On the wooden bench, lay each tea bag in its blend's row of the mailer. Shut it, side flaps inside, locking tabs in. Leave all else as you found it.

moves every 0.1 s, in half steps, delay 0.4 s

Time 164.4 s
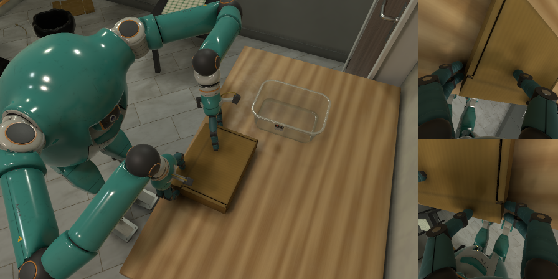C555 R478697353523591534468540414055t500464646i512536647m488536646e415674284 L504699389513593466495467406090t500554646i512447647m488447647e514655480

L500514500
Rt500501500i500498500
hold
Lm500501500
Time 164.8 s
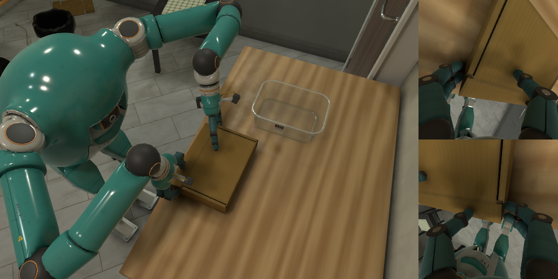C555 R478696353523591534468540414055t500464646i512536647m488536646e415674285 L504699389514593465497465406090t500555646i512447647m488447647e514655481

Rt500500501i500497500
Rt500500501
Rt500499500
R503506501
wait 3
Lm500502500
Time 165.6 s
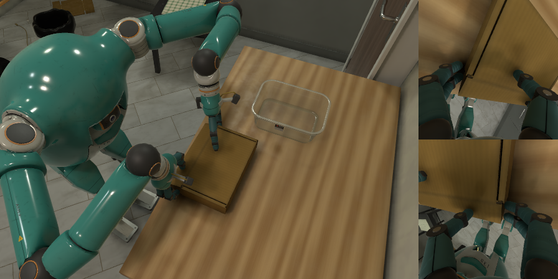C555 R478697353523591534468540414055t500464646i512536647m488536646e416674285 L504699389514593465497465406090t500554645i512447647m488446647e514655481

L501514502506498501500
R504504502 Lt500493501
hold
hold
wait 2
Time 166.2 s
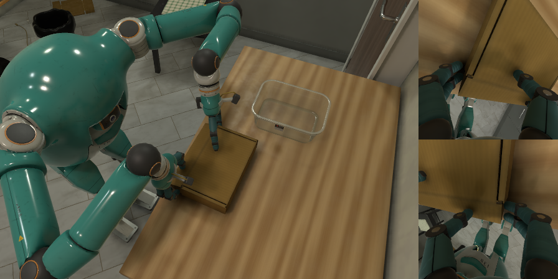C555 R478697353523591534468540414055t500464645i512535647m488536646e416674285 L504699389514593465498465406090t500554645i512447647m488447646e514655481

L499514503506498501500
L499514503504498502500
L499514503504498502500m500502500
Ri500499499 L498514501504496502500
hold
Lm500502501
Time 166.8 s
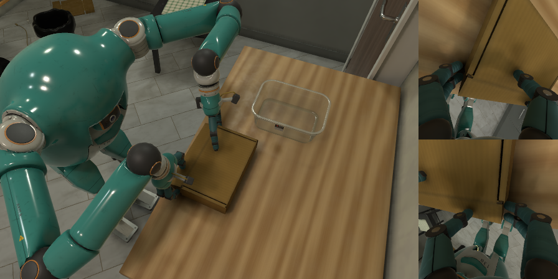C555 R478697353523591533467540414055t500464645i512535647m488536646e416674285 L504699389514593465498465406090t500555645i512447647m488447646e514655481

Rt500499501
hold
hold
R503506501i500498500 Lt500492502
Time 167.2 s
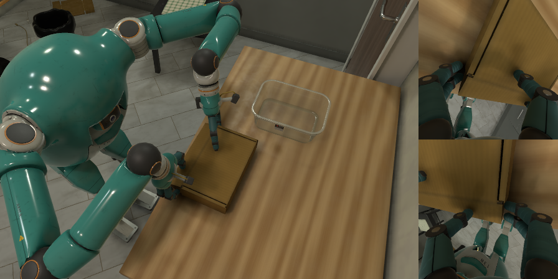C555 R478696353523591534468540414055t500464646i512536646m488536646e416674285 L504699389514593465499465406091t500555645i512447647m488447646e514655481

R503508501t500499500
R503510501i500498501
Lt500492501
R504512502
R504512502i500499500
R504514502 Lt500492500m500503501
R504516502
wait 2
